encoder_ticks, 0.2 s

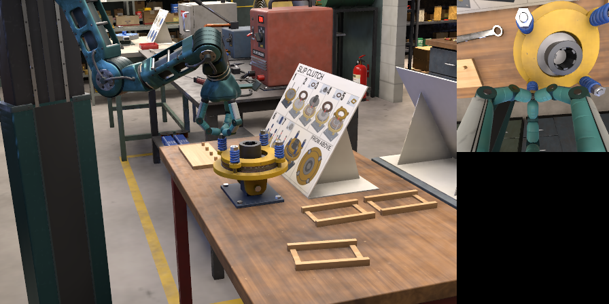R joints -29 15 100 43 -110 106, 375 241 146, 0 0 -100, 50 -87 0, 8, tips 0 -12 135, 11 6 136, -11 6 135. Torso joints 824. Base. Camera 1456 -641 529, -74 61 -29, 65 76 -4
1724,2220,3185,2537,800,3249,8,0,-12,135,11,6,136,-11,6,135,824,0,0,2048

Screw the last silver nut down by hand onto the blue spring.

1719,2179,3221,2487,923,3387,9,0,-13,137,11,7,136,-11,7,137,824,0,0,2048
